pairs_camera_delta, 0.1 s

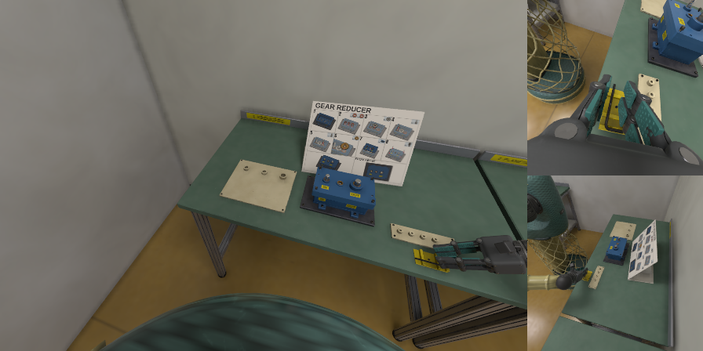R 525 236 622, -73 28 63, 31 -68 67, 24. Base. Camera 670, 0 -70 -72

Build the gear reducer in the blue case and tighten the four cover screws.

position x=+1 y=+12 z=+12 rotation rx=+0.4 ry=-0.7 rz=-0.6 | base forward=+0 left=+0 turn_left=+0.0
